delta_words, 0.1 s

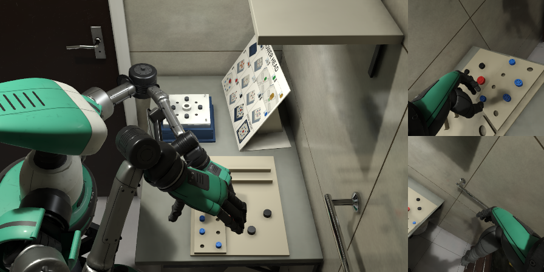R 8 669 491, 0 100 0, 100 0 1, 96, tips 15 -12 123, 21 106 124, 4 106 125, -13 107 122, -28 104 102. L 49 1097 869, 2 100 -1, -94 2 33, 24, tips 15 -27 124, 24 -67 125, 7 -66 125, -10 -40 66, -21 -39 59. Base. Camera 1154, 1 69 72, 100 -1 0

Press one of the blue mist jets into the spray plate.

R right 0 L left 1 down 3 tipaway 0 open 1t500500500i500500500m500500500r500500499l500500500 B500500500
